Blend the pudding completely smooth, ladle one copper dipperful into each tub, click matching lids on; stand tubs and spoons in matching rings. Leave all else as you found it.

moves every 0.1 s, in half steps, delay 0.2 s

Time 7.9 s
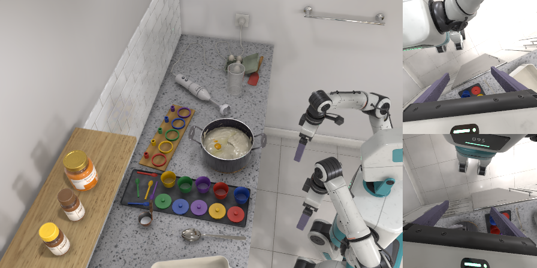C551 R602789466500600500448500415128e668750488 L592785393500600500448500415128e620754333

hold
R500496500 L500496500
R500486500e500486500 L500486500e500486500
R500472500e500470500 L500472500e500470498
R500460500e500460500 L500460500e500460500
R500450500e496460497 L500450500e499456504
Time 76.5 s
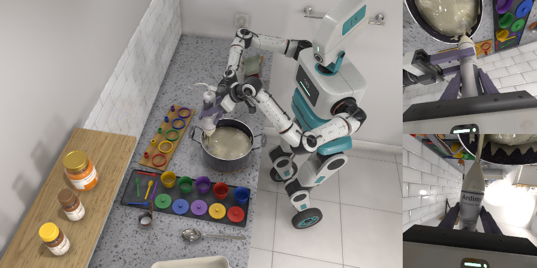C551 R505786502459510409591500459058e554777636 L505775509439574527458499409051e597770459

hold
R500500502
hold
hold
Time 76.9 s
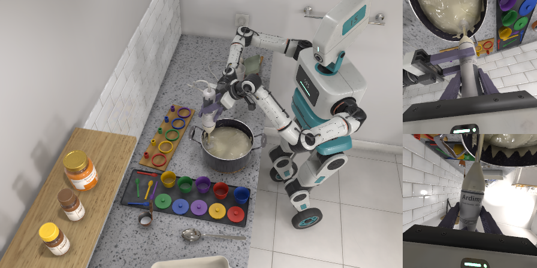C551 R505786504459510409591500459058e554776638 L505775511439574528458499409051e597770460

R500498510 L504496511
R503498521 L504496523
R509498534 L510496536e497492508
R514498541 L515496543e499492506
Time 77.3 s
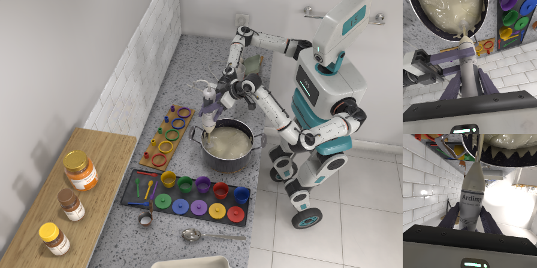C551 R505786506459510409591500459058e555776640 L505775513439574528458499409051e596770461

R520498542 L521496544
R524498540 L525496543
R528498537 L530496539
R531498533e517496535 L535496536
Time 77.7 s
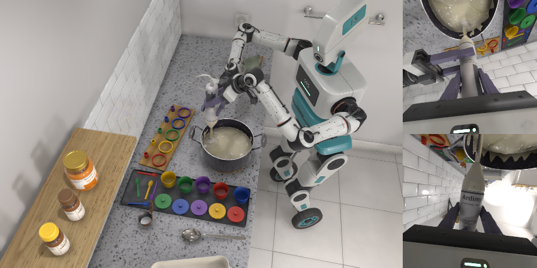C551 R509786515459510409591500459058e558777649 L509775522439574527458499409051e595769462

R536498530e517496533 L538496530
R538498526e516502529 L540498527
R541498521e514500525 L543498523
R544498517 L546498518
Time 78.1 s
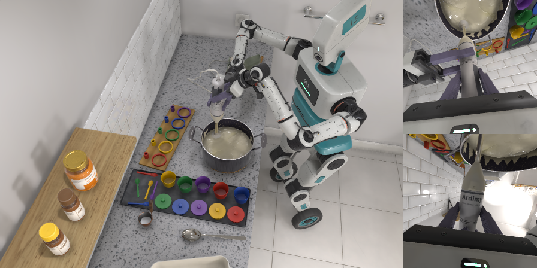C551 R517786522459510409591500459058e562777656 L516775528439574528458499409051e596769462

R545498511 L549496512
R546498505 L547496508
R546500501 L548498502
R545500495 L549498498
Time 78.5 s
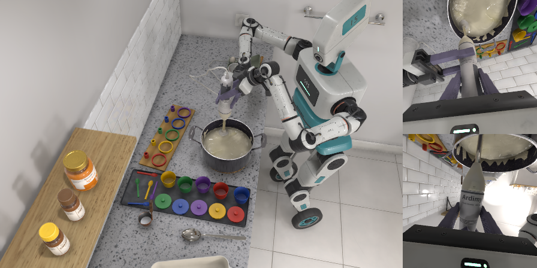C551 R526786524459510409591500459058e564778660 L526775531439574528458499409051e597769459

R546500491 L548498492
R545498485 L547496487
R542498480 L544498481
R538500476e484496473 L540498478
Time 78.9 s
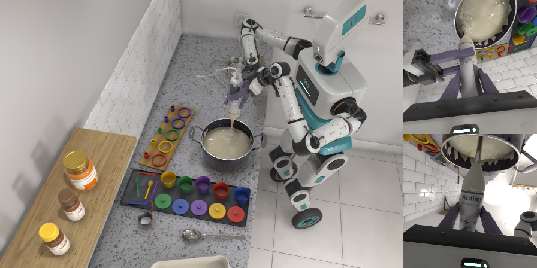C551 R536786523459510409591500459058e563780659 L536775529439574527458499409051e601770455

R537500472e480494462 L539498474e527500470
R536500467e479498454 L535498469
R530498464e479496452 L532498465
R527500460e478500446 L526498462
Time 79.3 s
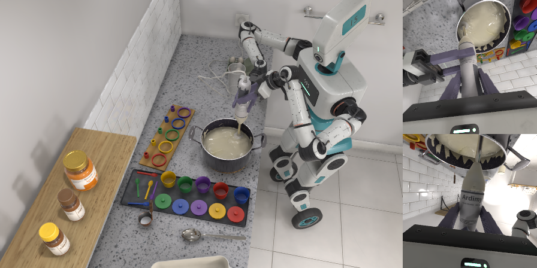C551 R544786517459510409591500459058e559780652 L544775523439574528458499409051e606770448

R521498459e480498446 L521498459
R517500456e483496444 L519498459
R511500455e484500447 L513498456
R505498454e486500447 L507496455
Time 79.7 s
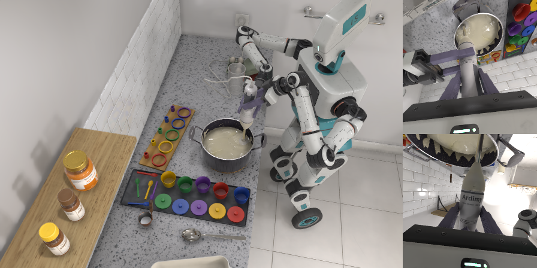C551 R549786508459510409591501459058e555780641 L548775514439574528458499409051e613773442

R501500454e491496446 L501498456
R496500453 L497498455
R491498454 L493496456
R487498455 L489496458
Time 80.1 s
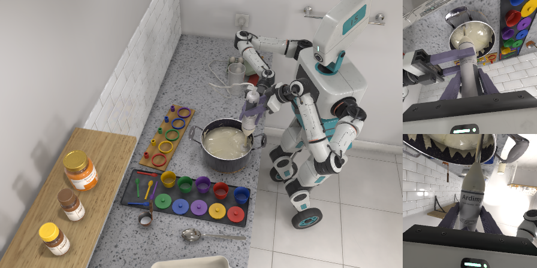C551 R549786498459511409591501459058e553779630 L548775504439574528458499409051e618776437

R480500458 L482498459
R474498459 L476498462
R470498463 L471496465
R467498466e501498472 L469496469
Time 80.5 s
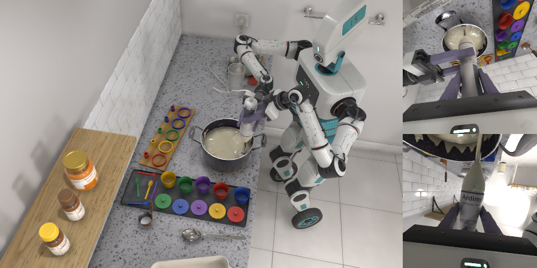C551 R544786489459511409591501459058e552779622 L544775495439574528458500409051e621778435

R464498470 L466496472
R462498474 L463496476
R459498479 L460496481
R456498485 L458498487
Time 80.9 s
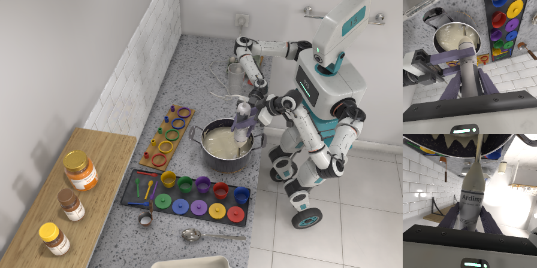C551 R537786483459511409591500459058e552778618 L536775489439574528458500409051e619778437

R453498490 L455498493e482488513
R452498496 L454496497e477488517
R453498500 L455496503e477490518
R452498506 L454496507e474492522
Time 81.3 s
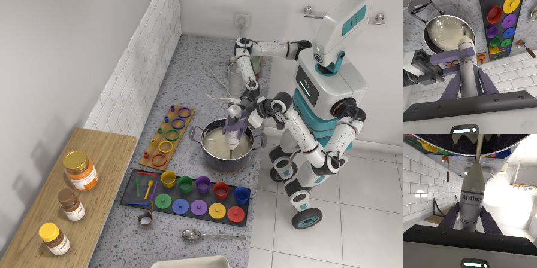C551 R527786480459511409591500459058e552778617 L527775487439575528458500409051e614777440

R454496511 L455494513
R457496515 L459494518
R465498517 L469496519
R475498514 L477496515
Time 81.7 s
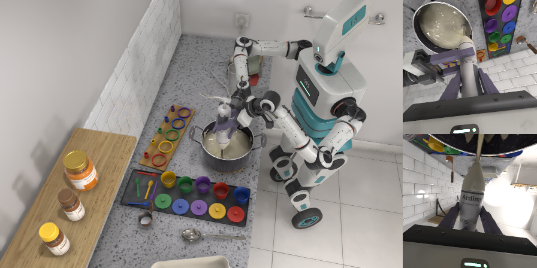C551 R518786482459511409591499459058e552778619 L517775489439575528458499409051e608775445

R487498508 L490496509
L497496504
hold
hold
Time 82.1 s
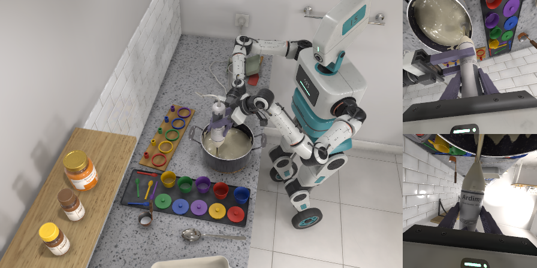C551 R514786484459511409591500459058e552778620 L514775491439575528458500409051e606774447

R491498507 L495496507
R484498514 L485496516
R474498524 L477496527
R471498532 L472496534
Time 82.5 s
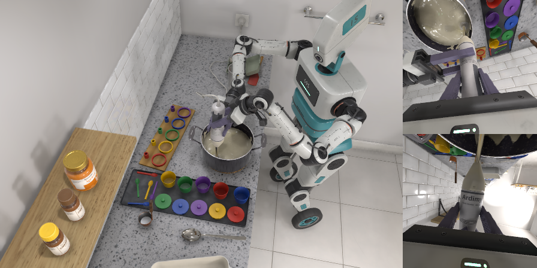C551 R513786486459511409591500459058e552778621 L512775492439574528458499409051e605774449

R472496538 L473494540
R475496541 L479494543
R481498543 L485496544
R487498544 L488496547
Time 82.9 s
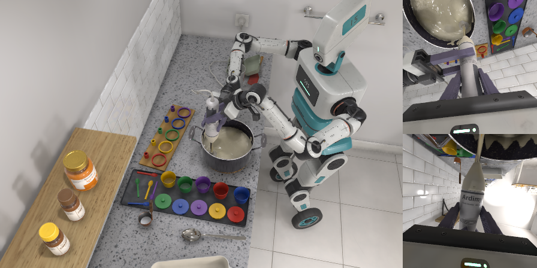C551 R507786493459510409591500459058e552777627 L507775500439575527458499409051e600772455

R490498547 L492496547
R496498548 L498496548
R502498547 L504496547
R507498546 L508496548
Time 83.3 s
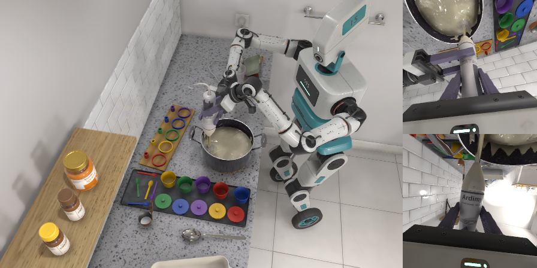C551 R505786503459510409591500459058e554776636 L505775509439574528458499409051e597771460

R513498545e514490541 L515496547
R517498543e515494543 L519496546
R524496540e516498541 L525496543
R526498537e516502539 L530496539
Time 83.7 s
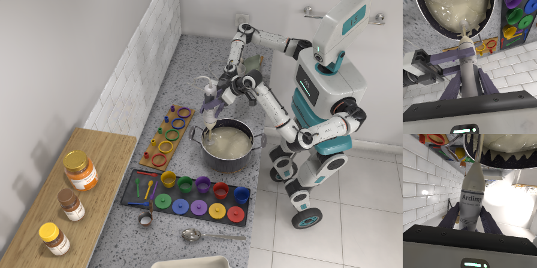C551 R508786513459510409591500459058e557776646 L507775519439574527458499409051e595771463

R531498533e517498535 L533496536
R533498532 L537498532
R538498526 L540496529e508494491
R541498523 L543496523
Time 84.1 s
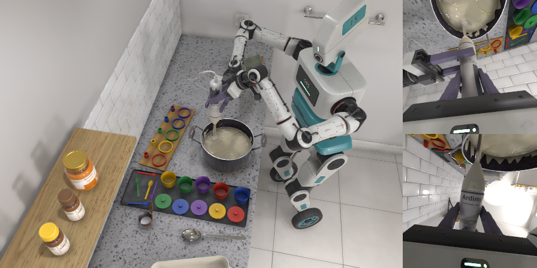C551 R514786520459510409591500459058e561776654 L514775527439574527458499409051e595771463

R544498517 L546498518
R545500511 L546498514
R545500507 L547498508
R546498501 L548498504
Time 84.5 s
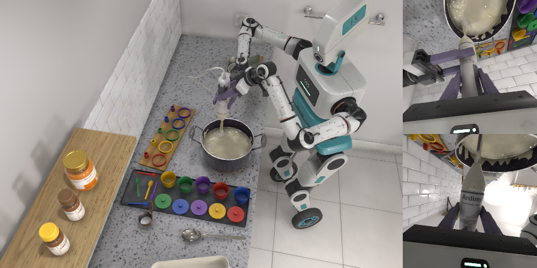C551 R523786524459510409591500459058e564777659 L523775531439574528458499409051e596770461

R547498496 L549496498
R546500491 L548498494
R545500487 L547498487
R542498480e487496478 L543498483
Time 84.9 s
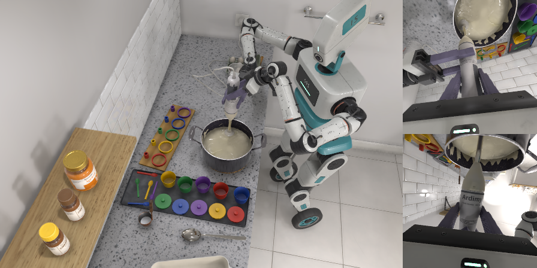C551 R533786524459510409591500459058e564779660 L533775530439574528458499409051e599770457

R540500476e484494471 L542498478
R539500472e481496465 L541498474
R535500469 L535498469
R530498464 L532496467
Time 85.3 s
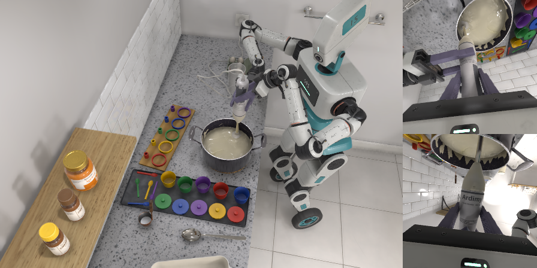C551 R542786519459510409591500459058e561779655 L542775525439574527458499409051e603772451

R527500460 L528498462
R523500459 L523498459
R517500456 L519498459
R514498454e485490443 L513498456
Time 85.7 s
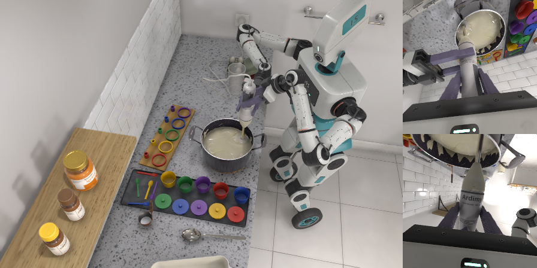C551 R548786511459510409591501459058e556779644 L547775517438574528458499409051e609774445

R507498455 L507496455
R502500452 L503498454e528504478
R496498453 L497498455
R493500454 L495498457
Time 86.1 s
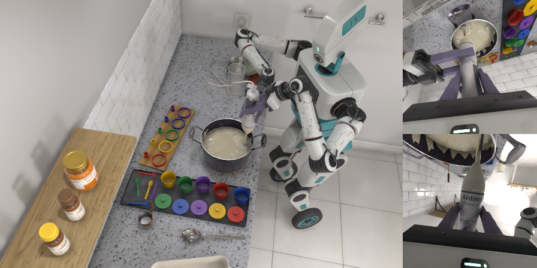C551 R549786501459510409591501459058e553778633 L549775507439574528458499409051e615776439

R487500455 L489498458
R481500456 L482498459
R476498460 L478496460
R472498461 L474496463
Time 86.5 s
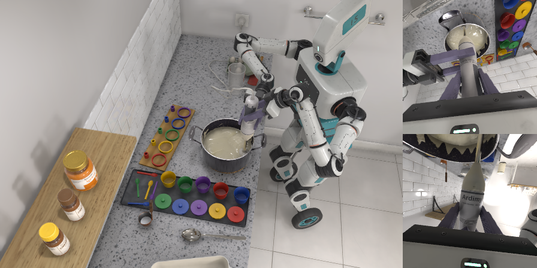C551 R546786491459511409591501459058e552778624 L546775498439574528458499409051e619778436

R467498464e498502473 L469496467
R466500470e500502476 L468498472
R471498479e501500482 L473498481
R478498486e500504488 L480498487
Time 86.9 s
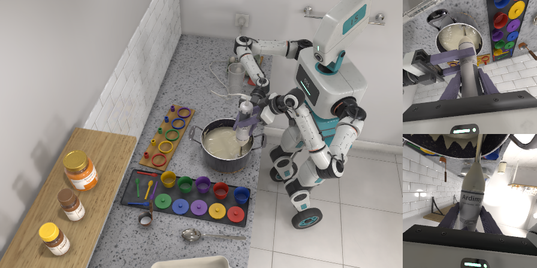C551 R539786484459511409591500459058e552778619 L539775490439574528458500409051e619779436

R487496492e499504492 L489494494
Re501502494
hold
hold
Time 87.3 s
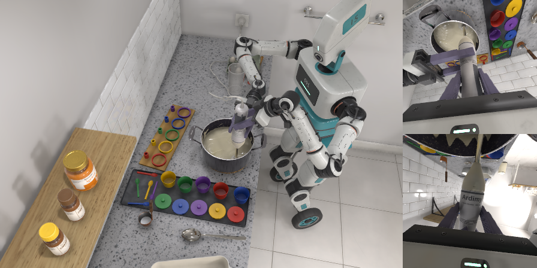C551 R536786482459511409591500459058e552777618 L536775489439574528458500409051e618779437

R491496494 L492496497
R481498491 L483496493
R467498489 L469498491
R457498489 L459498491
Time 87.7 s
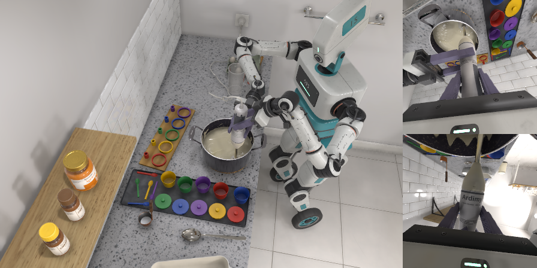C551 R535786482459511409591500459058e552777617 L534775488439574528458500409051e617779438

R452498494 L456496497
R451496500 L455496501
R452498506 L456496507
R452498510 L455496513e474486522
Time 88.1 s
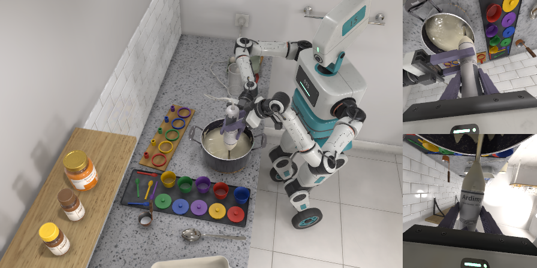C551 R525786480459511409591500459058e552778617 L525775487440575528458500409051e612778442

R453498517 L457496517e476484522
R456498521 L460496522
R459500526 L463498526
R463496530 L465494531
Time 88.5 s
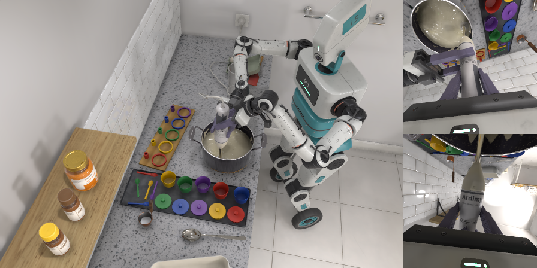C551 R516786483459510409591499459058e552777619 L515776490439575528458499409051e606775447

R466498535 L468496535
R470498538 L471496540
R475498541 L477496543
R481496543 L483494544
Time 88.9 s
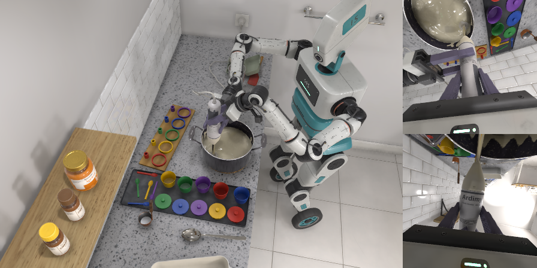C551 R508786491459510409591499459058e552777625 L508776497439575528458499409051e601774453

R485496544 L488494547
R489498545 L492496547
R494498548 L496496548
R500498547 L502496549
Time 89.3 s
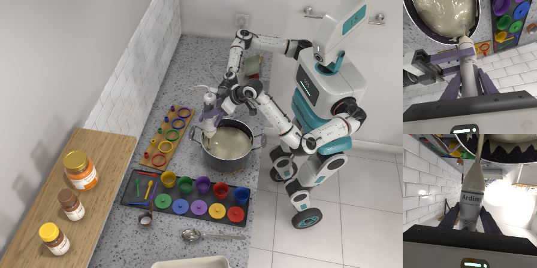C551 R505786500459510409591500459058e553776633 L505775506439574527458499409051e597772459

R507498546e513492545 L508496548
R511498546e514490541 L515496547
R517498543 L519496546
R522498542 L523496544
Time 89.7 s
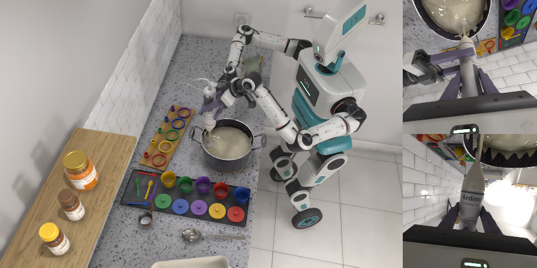C551 R506786510459510409591500459058e556775643 L506775516439574527458499409051e595772463

R526498539 L528498541
R529498535 L532496538e502492500
R533498532 L535496532
R538498528 L540496529
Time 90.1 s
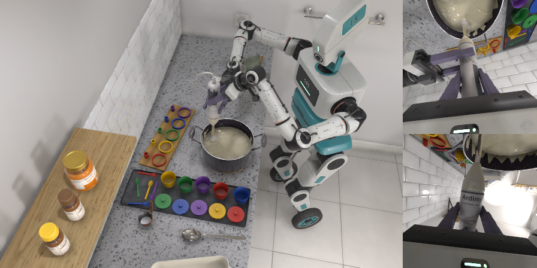C551 R512786518459510409591500459058e560775652 L511775525439574527458499409051e594771464

R541498523 L543496525
R541500519 L543498519
R544500513 L546498516
R545500507 L547498510
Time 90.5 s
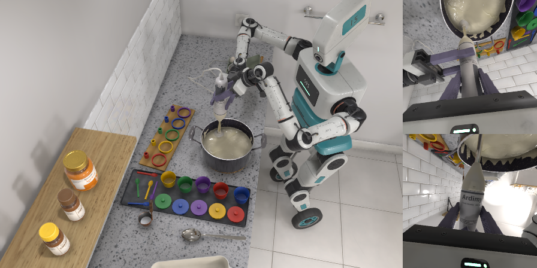C551 R520786523459510409591500459058e563777658 L520775530439574528458499409051e595771462

R546498503 L548496504
R547498498 L549498500
R546500493 L548498494
R545500487e492496487 L546498489
